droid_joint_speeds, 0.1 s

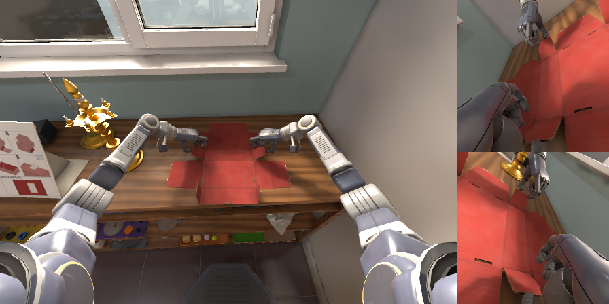R joints 32 56 -57 49 91 -67 -73, 616 -145 44, 9 21 -97, 34 92 22, 30, tips 15 16 107, 16 78 108, 6 44 74, -10 40 66, -22 39 60. L joints 32 58 -62 48 96 -66 -73, 617 144 44, 8 -20 -98, -33 92 -22, 29, tips 15 -16 107, 16 -77 108, 6 -44 74, -10 -40 66, -21 -39 60. Torso joints 595. Base. Head 0 50. Camera 110 0 632, 64 0 -77, 0 -100 0

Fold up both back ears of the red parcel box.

[0.07, -0.24, 0.27, 0.19, 0.31, 0.09, -0.17, 0.72, 0.000, 0.000, 0.000, 0.000, 0.000, 0.000, 0.000, 0.000, 0.000, 0.000, 0.000, 0.000, 0.000, 0.000, 0.000, 0.08, -0.25, 0.27, 0.14, 0.39, 0.08, -0.32, 0.72, 0.000, 0.000, 0.000, 0.000, 0.000, 0.000, 0.000, 0.000, 0.000, 0.000, 0.000, 0.000, 0.000, 0.000, 0.000, -0.005, 0.000, 0.000, 0.00, 0.00, 0.00]
